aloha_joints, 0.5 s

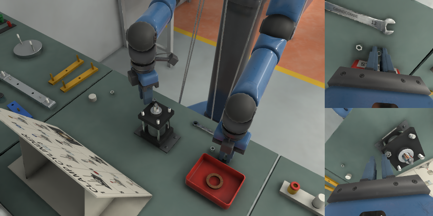R joints -24 21 82 0 -103 51, 522 -19 979, 0 0 -100, 45 89 0, 18. L joints 7 10 78 0 -87 0, 490 268 864, 0 0 -100, -13 99 0, 12. Torso joints 826. Base. Camera 977 390 1599, -54 -41 -74, -59 80 -1
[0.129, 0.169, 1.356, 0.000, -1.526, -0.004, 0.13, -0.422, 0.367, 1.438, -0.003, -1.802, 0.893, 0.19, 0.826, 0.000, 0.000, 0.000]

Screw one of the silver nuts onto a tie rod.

[0.130, 0.175, 1.346, 0.000, -1.523, -0.004, 0.00, -0.489, 0.335, 1.486, -0.002, -1.823, 0.956, 0.19, 0.827, 0.000, 0.000, 0.001]
